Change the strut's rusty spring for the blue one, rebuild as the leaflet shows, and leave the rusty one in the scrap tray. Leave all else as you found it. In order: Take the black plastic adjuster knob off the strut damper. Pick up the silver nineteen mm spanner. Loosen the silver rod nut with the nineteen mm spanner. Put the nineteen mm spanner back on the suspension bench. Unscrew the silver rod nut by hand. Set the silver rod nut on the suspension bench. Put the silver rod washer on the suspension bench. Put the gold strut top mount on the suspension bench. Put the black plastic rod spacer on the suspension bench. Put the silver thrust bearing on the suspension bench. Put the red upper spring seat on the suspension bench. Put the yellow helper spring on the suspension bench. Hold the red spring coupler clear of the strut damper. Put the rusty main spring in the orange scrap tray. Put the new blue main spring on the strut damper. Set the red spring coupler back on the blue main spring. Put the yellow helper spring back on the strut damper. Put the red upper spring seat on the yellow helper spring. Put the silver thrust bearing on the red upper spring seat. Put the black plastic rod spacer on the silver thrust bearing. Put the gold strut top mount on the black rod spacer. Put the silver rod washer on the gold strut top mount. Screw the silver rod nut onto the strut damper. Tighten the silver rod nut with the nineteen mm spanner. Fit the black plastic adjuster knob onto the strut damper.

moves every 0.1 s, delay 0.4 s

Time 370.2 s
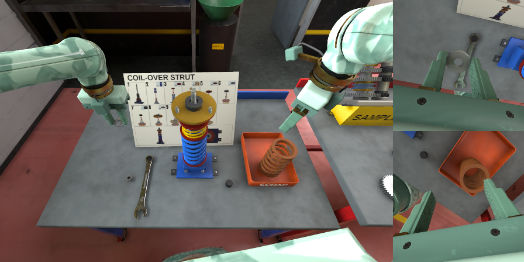C553 R561585321492599507564500577070e626523279 L441603336500600500600500500033e395534282 E490553

L537459492
L540462492
L543465492
L546471491
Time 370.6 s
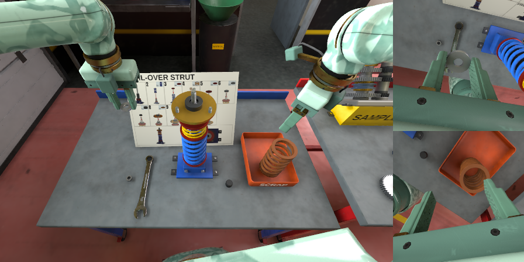C553 R561585321492599507564500577070e626523279 L454584333500600500600500500033e402521284 E490553

L548475490
L549479490
L547481490
L538489492
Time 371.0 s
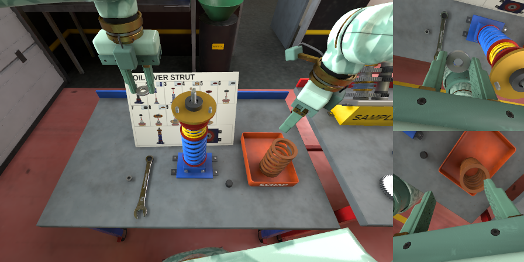C553 R561585321492599507564500577070e626523279 L473566330500600500600500500033e418507287 E490553

L526498495
L514509497
L506515498
L502511499
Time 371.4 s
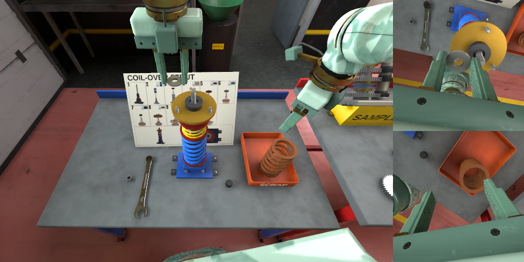C553 R561585321492599507564500577070e626523279 L491558326499600500600501500033e430503288 E490553

hold
L500500500
hold
hold
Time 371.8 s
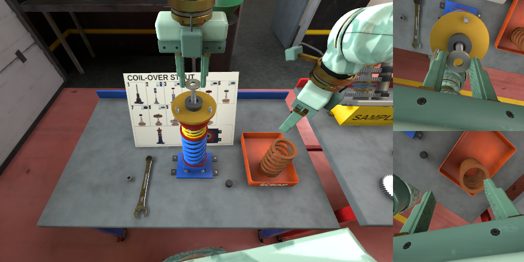C553 R561585321492599507564500577070e626523278 L498561325500600500600500500033e436504289 E490553

L500502499
L500504499
L500505499
L499505500
L500505500
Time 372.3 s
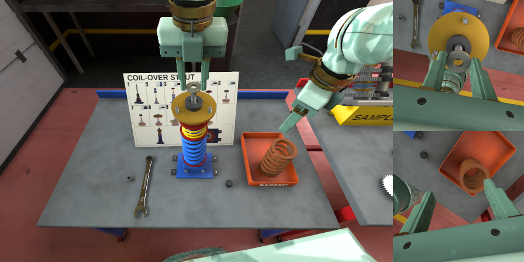C553 R561585321492599507564500577070e626523279 L499562325500600500600500500033e436504290 E490553

L500504500
L500505499
L500505499
L500505499
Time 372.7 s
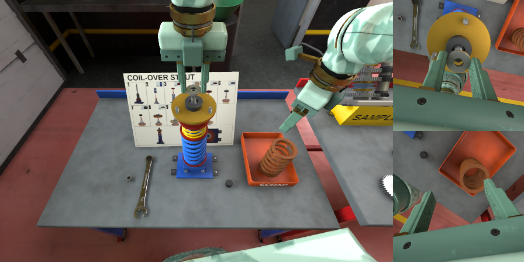C553 R561585321492599507564500577070e626523279 L498564325500600500600500500033e436505290 E490553

L500505499
L500505499
L500504499
L500504500
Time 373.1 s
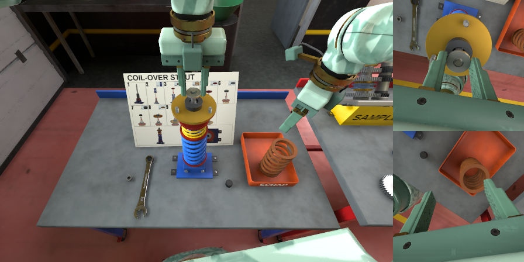C553 R561585321492599507564500577070e626523279 L499566325500600500600500500033e436506290 E490553

L500505500
L500505500
L500505499
L499505499
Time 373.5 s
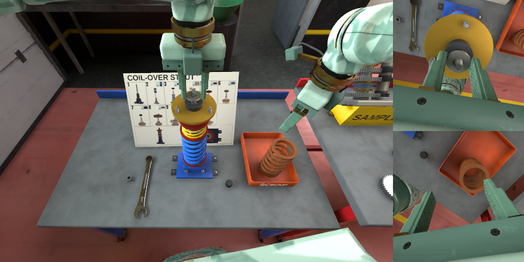C553 R561585321492599507564500577070e626523279 L499568325500600500600500500033e436508291 E490553

L499504500
L500502500
hold
hold
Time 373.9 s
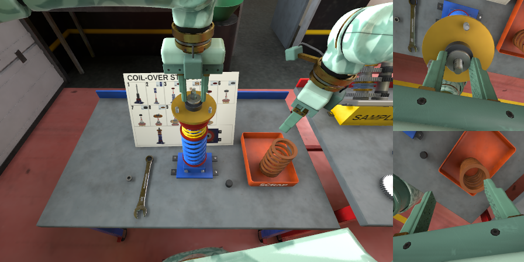C553 R561585321492599507564500577070e626523279 L499571325500600500600500500033e436509291 E490553

L500501499500500500519
hold
hold
hold
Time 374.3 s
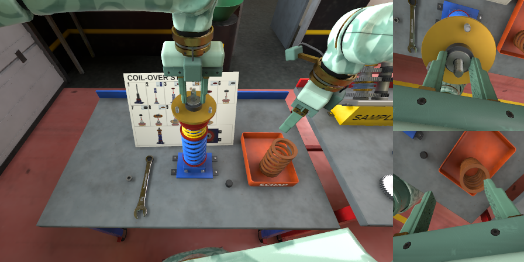C553 R561585321492599507564500577070e626523279 L499572325500600500600500500033e435510292 E490553

L500493499
L500482499
L499472499
L497465499
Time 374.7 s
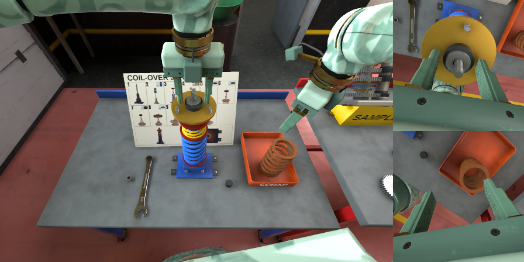C553 R561585321492599507564500577070e626523279 L499572325500600500600500500052e435510292 E490553

L491469497500503500500
L483480495500507500500
L473492493500511500500
L467499492500513500500
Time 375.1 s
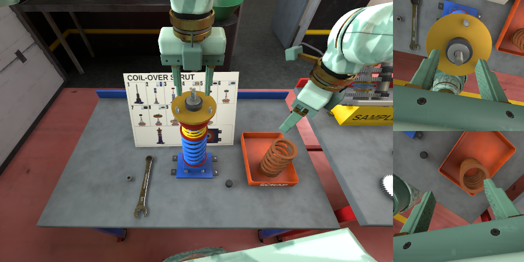C553 R561585321492599507564500577070e626523279 L498564325500600500600500500052e435506290 E490553

L463509491500514501500
L462522491500513501500
L465530492499513500486
L472530494499515500500
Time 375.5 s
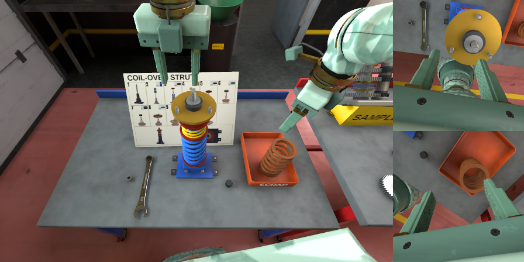C553 R561585321492599507564500577070e626523279 L490557323500600500599500488052e429502288 E490553

L479528495500517501500
L482527495500517501500
L482528495500518501500
L482530495500518501500
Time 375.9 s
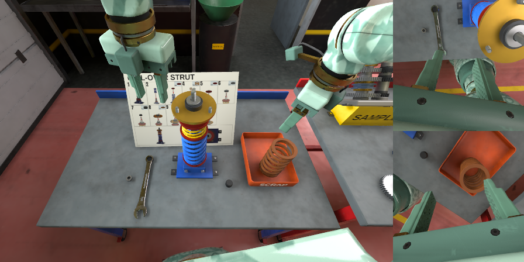C553 R561585321492599507564500577070e627523278 L474568319501600500594499465038e410511286 E490553

L482532496500518500500
L482534496500519500500e483534494
L480536495500519501500e483536492
L480539495500518501500
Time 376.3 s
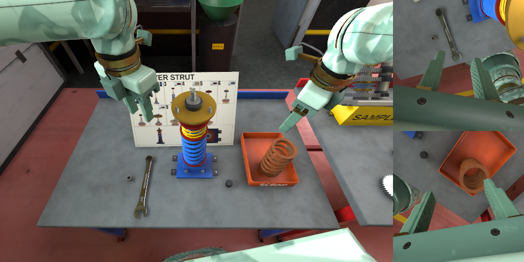C553 R561585321492599507564500577070e626523279 L466580317500600501581500442038e402522285 E490553

L480541495500518500500
L480542495500518500500
L479542495500518500500
L479542495500518501500
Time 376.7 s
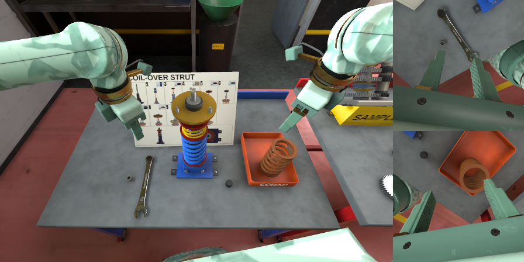C553 R561585321492599507564500577070e626523278 L459593316500600501565500424038e396533282 E490553

L479542495500519501500
L479542495500519500500
L479542495501518500500
L479542495501518500500
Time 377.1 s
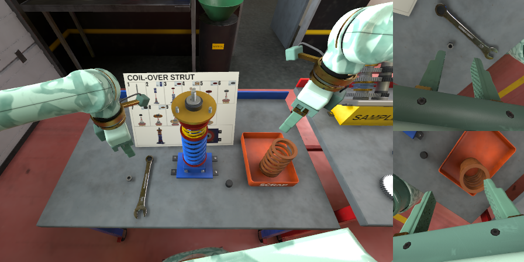C553 R561585321492599507564500577070e626523278 L450611314500600500542500409038e390548277 E490553

L482539495500516500500
L487534497500512500500
L493529498501507500500
L497526499501503500500
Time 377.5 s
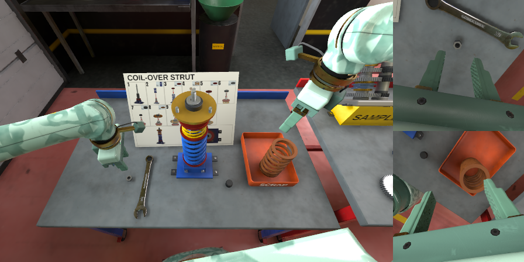C553 R561585321492599507564500577070e626523278 L441630312500600500516500401038e386559269 E490553

L499518500
L500508500
hold
hold
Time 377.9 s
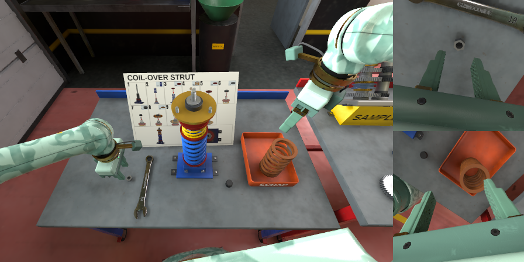C553 R561585321492599507564500577070e626523278 L436644311500600500500500400038e386567264 E490553

hold
L500508500
L501516500
L502518499
L502517499
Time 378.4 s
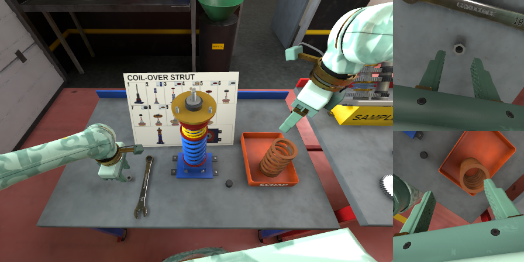C553 R561585321492599507564500577070e626523279 L436648311500600500500500400038e387569264 E490553

L501516499
L500514500
L500508500
hold
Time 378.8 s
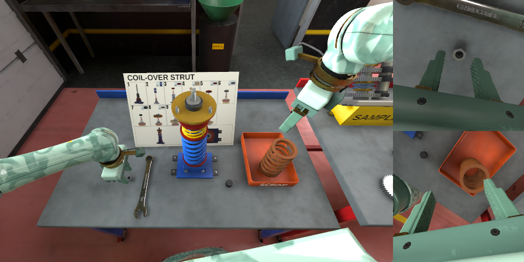C553 R561585321492599507564500577070e626523279 L437653311500600500500500400038e389572264 E490553

hold
L500499499500500500462
hold
hold
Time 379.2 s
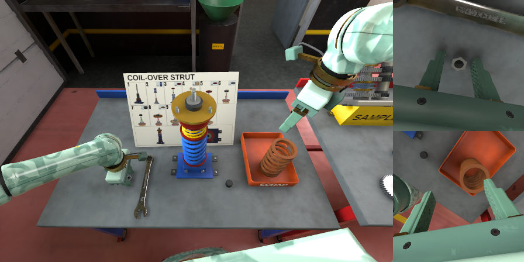C553 R561585321492599507564500577070e626523279 L437659311500600500500500400038e391575263 E490553

hold
L500498500
L500487500
L500474500
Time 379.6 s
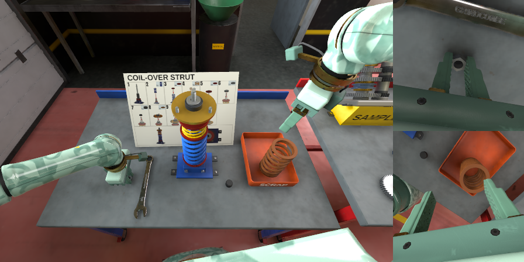C553 R561585321492599507564500577070e626523279 L437659310500600500500500400018e391575263 E490553

L504461501500496500500
L508452501500492500500
L514450503499487500500
L518451504499482500500
L520451504499480500500
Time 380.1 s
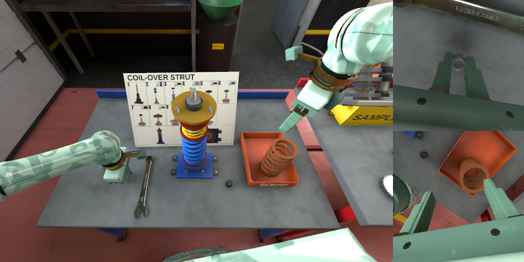C553 R561585321492599507564500577070e626523278 L437653310500600501500501400018e389572263 E490553

L520451504500480500500
L520451504500480500500
L520451504499480500500
L520452504499481500500
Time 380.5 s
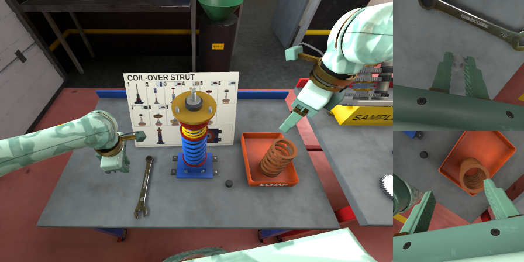C553 R561585321492599507564500577070e626523279 L443631312500600501522501402018e387561270 E490553

L520453504500480500500
L520455503500480499500
L521457503500480499500
L520460504499481499500
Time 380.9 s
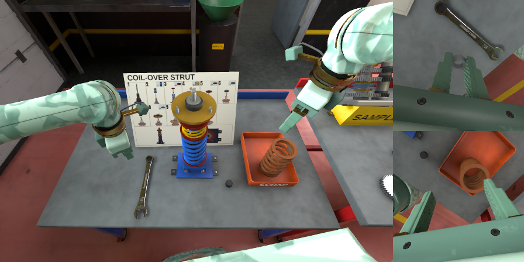C553 R561585321492599507564500577070e626523279 L451610314500600501549501413018e391548277 E490553

L520463504500481500500
L520465504500480500500
L521466504500481500500
L526463506500483499500
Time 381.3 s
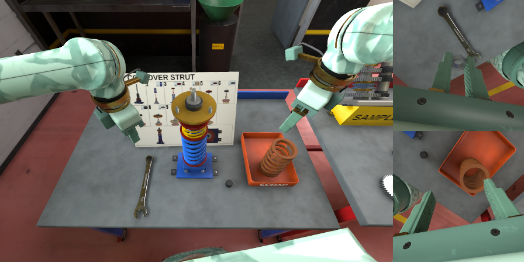C553 R561585321492599507564500577070e626523279 L459594315500600501570501428018e395536282 E490553

L533460507500484499500
L539461508500483500500
L543466509500482500500
L544472509501481499500
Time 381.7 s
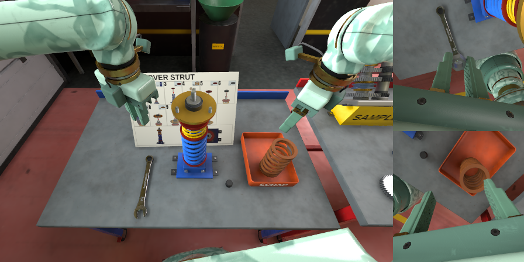C553 R561585321492599507564500577070e626523279 L467579317499600500587501451018e403522285 E490553

L542478509501482499500
L532487507501485499500
L521497505501490499500
L511509503501495499500
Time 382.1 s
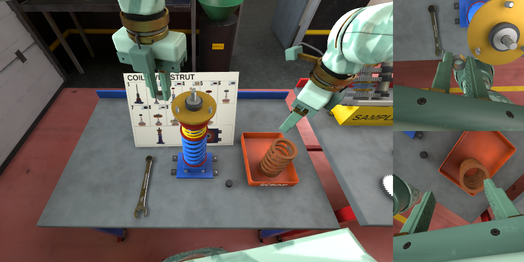C553 R561585321492599507564500576070e626523279 L485561322499600500598501478018e425505288 E490553

L505516501
L502512500500500500500
hold
hold
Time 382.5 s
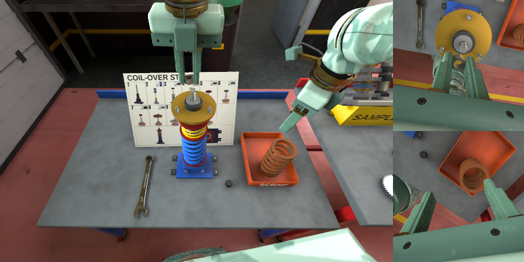C553 R561585321492599507564500577070e626523279 L498557324500600500600500497018e436503289 E490553

hold
hold
L499502500
L499504500
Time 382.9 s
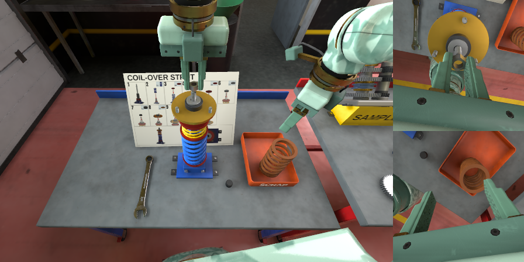C553 R561585321492599507564500577070e626523278 L499561325500600500600500498018e436505290 E490553

L499505500
L500505500
L500505500
L500506499
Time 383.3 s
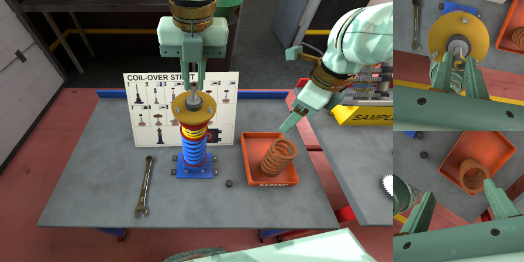C553 R561585321492599507564500577070e626523279 L499562325500600500600500498018e436505290 E490553

L500506499
L500505499
L500505499
L500505499
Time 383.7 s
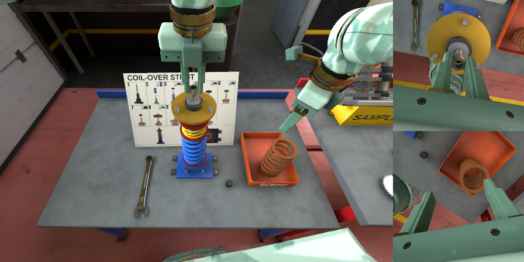C553 R561585321492599507564500577070e626523278 L499565325500600500600500498018e436506290 E490553

L500505499
L500505499
hold
hold
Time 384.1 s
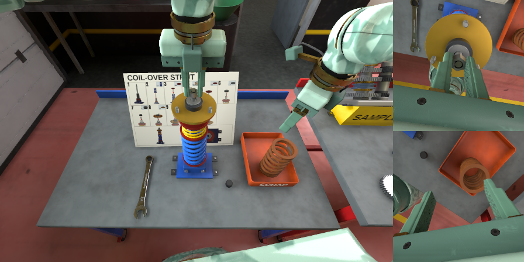C553 R561585321492599507564500577070e626523278 L499567325500600501600500498018e435507291 E490553

L500501499500511500500
L500500499500524500500
L500500498500538500500
L500500498500549500500
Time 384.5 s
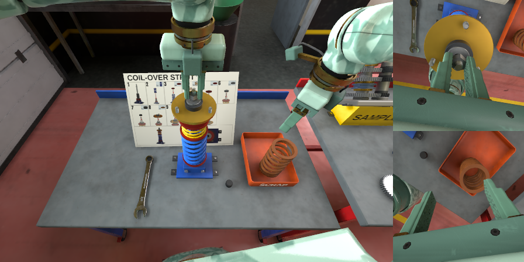C553 R561585321492599507564500577070e626523278 L499568325500600500600500498018e435508291 E490553

L500500498499554501500
L500500498499556501500
L500500498500556501500
L499500498500555500500
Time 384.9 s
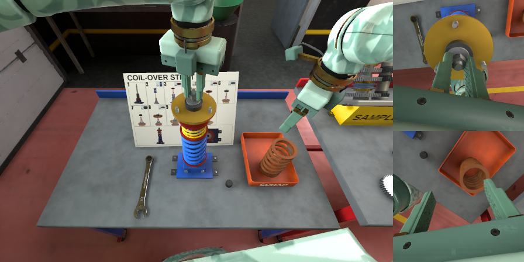C553 R561585321492599507564500577070e626523278 L499568325500600501591500458018e434512292 E490553

L499500498500555501500e502524504
L499500498500556501500
L499500498499556501500
L499500498499555501500
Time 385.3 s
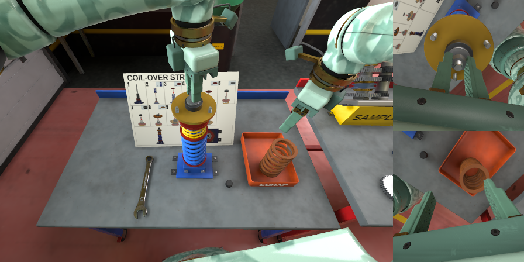C553 R561585321492599507564500577070e626523278 L499568325501600500523500403018e434523295 E490553

L499500498500555500500
L499500498500555500500
L499500498500555501500e501507500
L499500499500555501500e500498500
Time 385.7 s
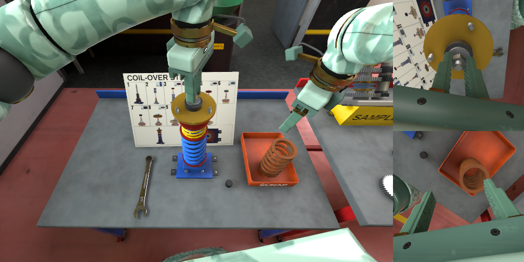C553 R561585321492599507564500577070e626523278 L498568325500600500453500412018e435530296 E490553

L499500499499555501500e500496500
L499500499499555501500e500498500
L499500499500556501500e500500500
L499500499500555501500e501501500
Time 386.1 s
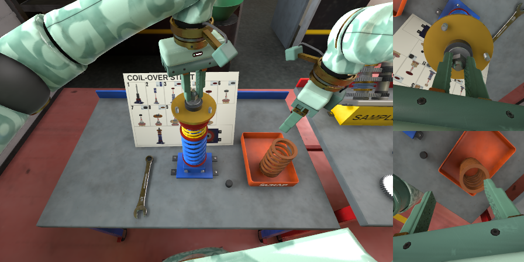C553 R561585321492599507564500577070e626523278 L498568325500600500404500472018e436536296 E490553

L500500499500555501500e501500500
L500500499500553501500e500499500
L500500499500544501500e500499500
L500500499500532501500e500498500
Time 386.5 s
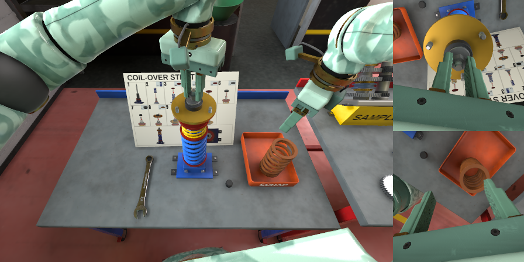C553 R561585321492599507564500577070e626523278 L498568325500600500419500559018e437535296 E490553

L500499499500517500500
L500497499500506500500
hold
hold
